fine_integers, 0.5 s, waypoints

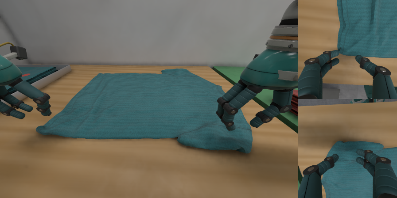R 302 -265 84, -4 1 -100, 27 96 0, 43, tips 0 -30 145, 12 30 147, -12 30 147. L 458 211 84, 14 -3 -99, -27 -96 -1, 40, tips 0 29 146, 12 -28 147, -12 -28 147. Base. Head -14 35. Camera 193 -21 260, 79 -20 -57, -24 -97 0
30214,-26489,8412,-4212,-30744,-100,4321,0,-3045,14535,1152,2998,14678,-1151,2976,14659,45833,21147,8416,30914,-4342,2216,3982,0,2894,14560,1151,-2793,14659,-1152,-2802,14673,0,0,0,-2459,6123

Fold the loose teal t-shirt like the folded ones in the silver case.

29971,-26492,2300,-4265,-31143,109,4339,0,-3115,14516,1151,2965,14684,-1151,2964,14633,45401,20290,1822,31061,-4269,1127,4017,0,2926,14567,1152,-2779,14692,-1152,-2833,14705,0,2,0,-2461,6128
